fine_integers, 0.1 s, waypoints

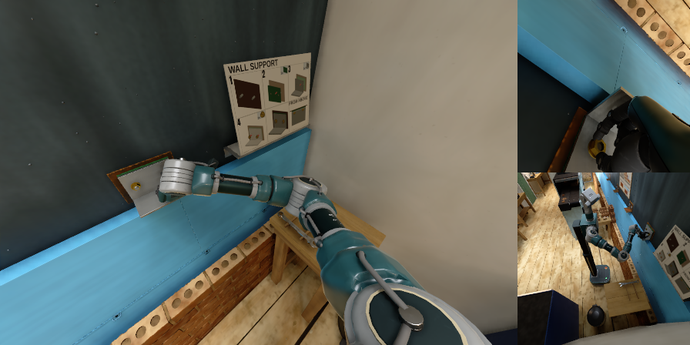R 656 -21 1154, 98 20 -8, -10 5 -99, 1, tips 8 34 123, 23 58 125, 6 43 69, -10 40 62, -21 39 56. Base. Head -32 40. Camera 127 -47 1541, 65 -40 -65, -53 -85 0
65613,-2098,115372,-13209,11494,-9755,96,783,3441,12254,2324,5753,12483,626,4320,6911,-1003,4013,6181,-2067,3935,5557,0,0,0,-5561,6982

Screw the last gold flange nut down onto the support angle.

65551,-2045,115357,-11048,13012,-7497,0,2053,5679,11470,2011,3522,11456,625,4314,6800,-1012,4019,6053,-2075,3923,5415,-29,-38,-4,-5408,6973
